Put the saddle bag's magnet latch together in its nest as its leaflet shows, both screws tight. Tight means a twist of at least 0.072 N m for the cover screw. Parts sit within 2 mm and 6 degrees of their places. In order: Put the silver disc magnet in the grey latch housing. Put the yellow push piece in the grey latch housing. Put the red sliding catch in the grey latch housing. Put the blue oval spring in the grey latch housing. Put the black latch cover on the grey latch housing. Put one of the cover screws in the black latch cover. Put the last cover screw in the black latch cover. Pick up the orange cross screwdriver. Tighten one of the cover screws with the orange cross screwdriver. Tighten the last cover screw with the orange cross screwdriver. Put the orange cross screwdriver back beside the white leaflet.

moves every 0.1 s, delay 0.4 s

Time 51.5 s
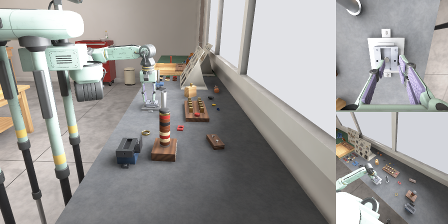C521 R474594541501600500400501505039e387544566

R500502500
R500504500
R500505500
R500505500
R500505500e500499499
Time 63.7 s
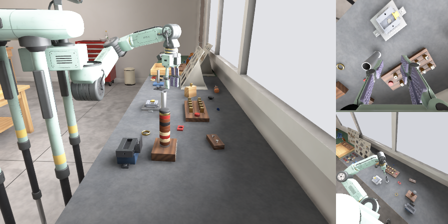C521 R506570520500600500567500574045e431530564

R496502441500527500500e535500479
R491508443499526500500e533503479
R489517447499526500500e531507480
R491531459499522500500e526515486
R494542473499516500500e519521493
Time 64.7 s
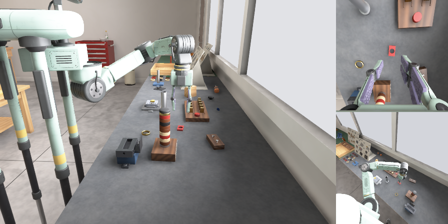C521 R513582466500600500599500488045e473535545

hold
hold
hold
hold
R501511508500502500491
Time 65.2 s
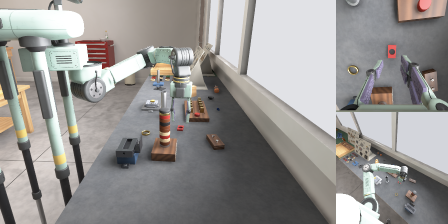C521 R513591465500600500599500485045e474539546

R502522514500504500500
R502525513500503500500
R501522507e496508506
R500512503e498502502
hold
R500500500
hold
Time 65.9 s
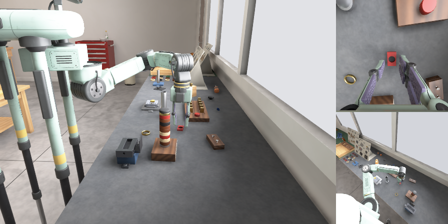C521 R514598469500600500598500482036e472545549

R500500500500500500486
hold
R500500500
hold
hold
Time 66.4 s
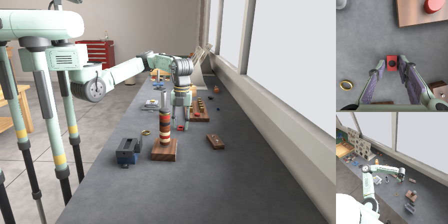C521 R514601470500600500598500482036e472545550

R500484500
R500466500501500499496
R500449500e497475494
R499443500500499500500e495471493
R499439502e494471492
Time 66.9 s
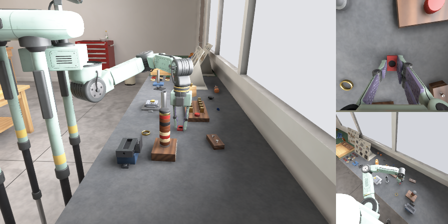C521 R513601470500600500598500482025e472545550

R497440506500498501500e492473494
R491445518e484479502
R484453532500498501500e474486512
R478471545500498501500e466499523
R475486553501498501500e457505529
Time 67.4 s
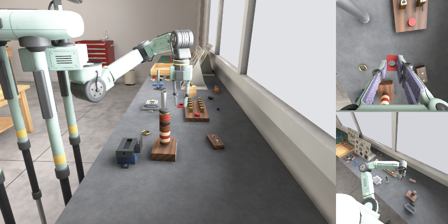C521 R513572471501600500598499483025e469533547

R473496556501498501500e445501529
R472499557501498501500e440501526
R471500558501498500500e435501522
R472501557500498501500e434500515
R472502558500498501500e435502510
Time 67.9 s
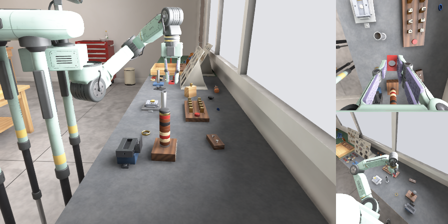C521 R503555491501600500599499486025e454528555

R472505557501498501500e437501504
R474515554501498500500e440503500
R477528547501498500500e447507498
R484544533500498500500e462520502
R491555520501498501500e473516501
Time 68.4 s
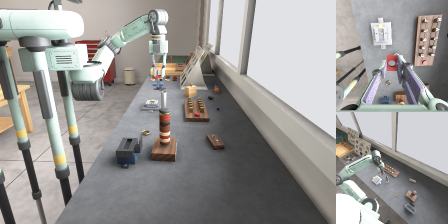C521 R488555521501600500600499490025e420529565

R496557508e482511500
R498552502500499500500e488511501
R500541499500499499500e494516504
R501527500e497512503
R500514499
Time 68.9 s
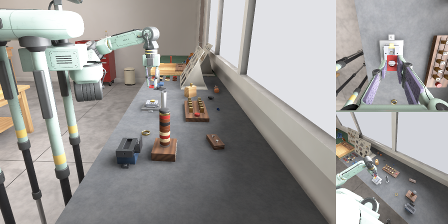C521 R479576540499600500600501494025e396535566

hold
R500500500
hold
hold
hold
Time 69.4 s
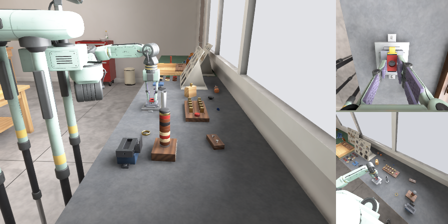C521 R478592540500600501600500495025e393541566

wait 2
R500502499499500495500
R499504499499500490500
R499504499499500492500
R499503500
hold
R499501500500501501500
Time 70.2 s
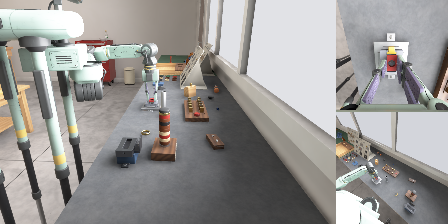C521 R479593539505600500600495495025e391542566

R500501500500501505500
R502502500501500509500
R502502501501499508500
R501501503
R500500502500500500500
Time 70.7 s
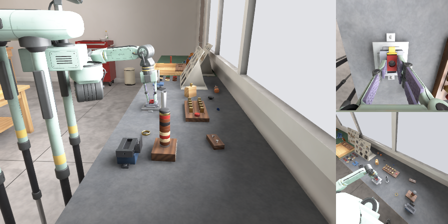C521 R478594539509600499599491494025e387546566

R500500501
hold
hold
R500500500500500500515
R500500500500500500508e499496499
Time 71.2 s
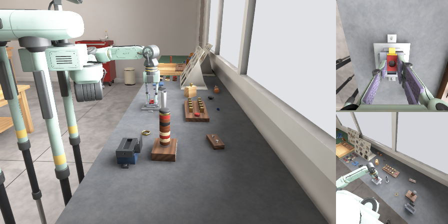C521 R478594540500600500600500494025e393543567

R500499500
hold
hold
hold
R500484500
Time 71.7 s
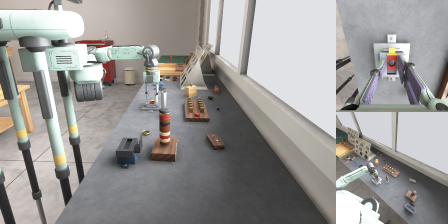C521 R479594540500600500600500494033e393542567

R502466500
R510453498500498500500e513475495
R522450496500497500500e526469495
R539462493500495500500e542471496
R553475491500494500500e559485500
R561489489500493500500e567498501
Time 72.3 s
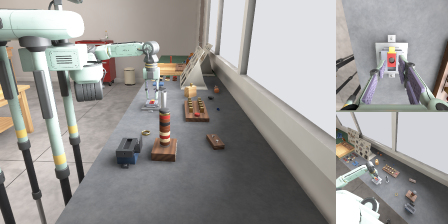C521 R479587540500600500600500494033e393539566

R563497488500493500500e566499497
R562501489500493500500e560495490
R562501489500493499500e558495485
R563501489501493499500e557497481
R563501489501493499500e557499477
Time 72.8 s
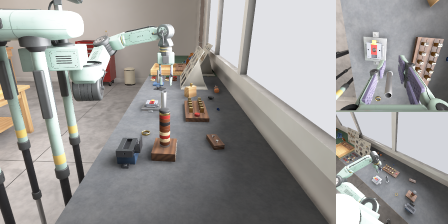C521 R501570537500600500600500504033e418529565

R562501489501493499500e555502474
R564502488500493499500e557504468
R564507489500493498500e554508465
R559516490501493498500e549513465
R546531492501494499500e538518473
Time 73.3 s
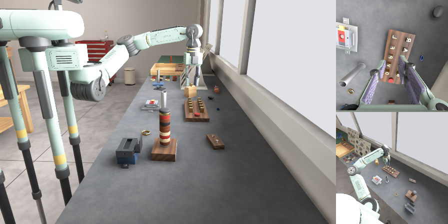C521 R534570531499600499599501517033e450527557

R532543494501496499500
R517544499501497498500
R506536500
R500521501
hold
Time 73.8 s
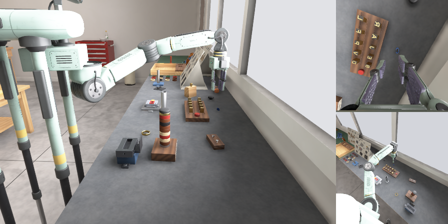C521 R564576525499600499596502528033e478533539

hold
hold
hold
hold
hold
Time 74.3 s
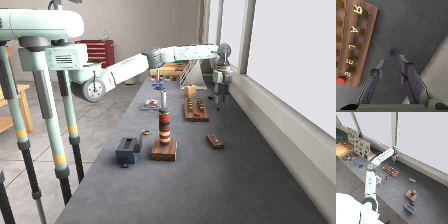C521 R568591525500600500595500531033e480541540

R498512506500505501490
R496523512501509501500
R497527512501507500500e495510509
R498522506500503500500e497507506
R499513502
R500504500500501500500
hold
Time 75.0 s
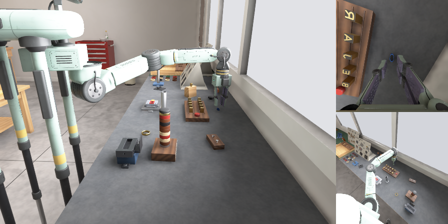C521 R568597528500600500597500523023e479543542

hold
R500500500500500500486
hold
hold
hold
hold
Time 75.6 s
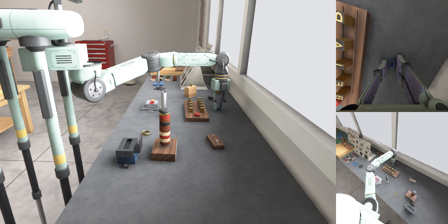C521 R567602529500600500598500521023e478545544

hold
hold
R500484500500499500500
R499467500500498500500
R497452500500495500500e498475492
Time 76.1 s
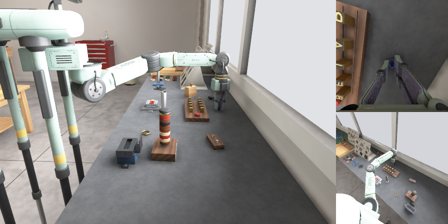C521 R567602529500600500598500521011e478545544

R492445500500490500500
R480447501500484500500
R465456502500480500500
R451472503500479500500e456475525
R442486503499478500500
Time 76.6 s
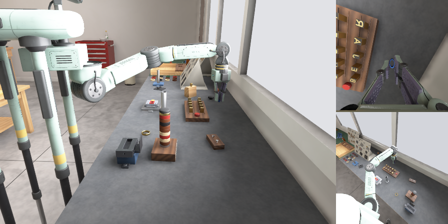C521 R566587529500600500596500527011e478539542

R439496504499478501500e448496532
R440499504499478501500
R439501504499478501500
R438501503499478502500e447501519
R438501503499478502500e448507517
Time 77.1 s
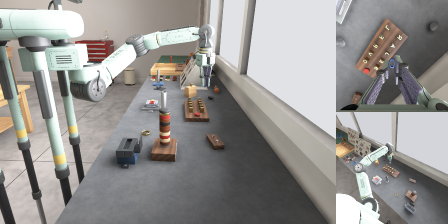C521 R543570530501600501580499560011e460526551

R438501503499478501500e445505513
R438501503499478501500e441500507
R438504503499478501500e439498501
R442515503499478502500e440503499
R448526502499480502500e446509498
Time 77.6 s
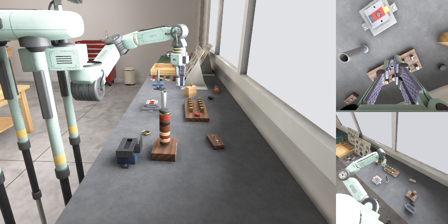C521 R511570532501600501550499587011e431527563

R463538501499484501500e460514499
R480545501499488501500e477516502
R493538501500494501500e493513503
R498527500e498509503
R499513499500500500500
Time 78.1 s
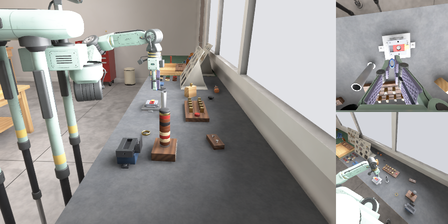C521 R481577533501600501514499599011e400528564

hold
R500500500
hold
hold
hold
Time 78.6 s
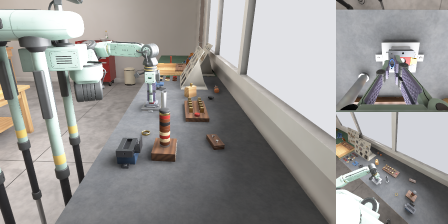C521 R478592533500600500506500600011e394534565

hold
hold
R500503501492500501500
R500505502485501501500
R500504503488501501500
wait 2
R500500500501500499500
R501500500500500498500
R500500500
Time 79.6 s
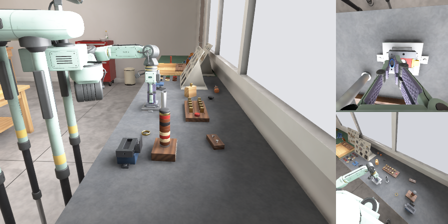C521 R478594533499599486507514599011e392541566

R500500500
hold
hold
R500501500
R500503500
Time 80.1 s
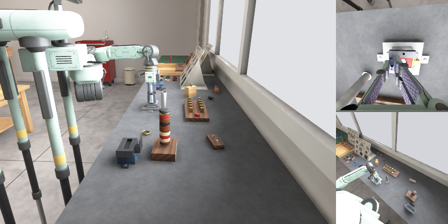C521 R478594533501599486507514599011e391542566

R500502501
R500501502501500500500
R500501501506500499500
R500501499511500499500
R500501499510500499500e504483496
R500501499506500500500
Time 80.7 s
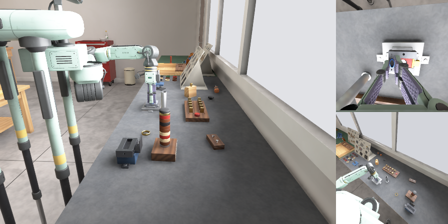C521 R478594533501599486507514599011e391542567

hold
hold
hold
R500500499500500500509
R500499499
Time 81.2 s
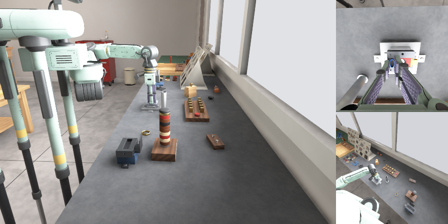C521 R478595533501600499507501600011e393536565

hold
hold
hold
hold
hold
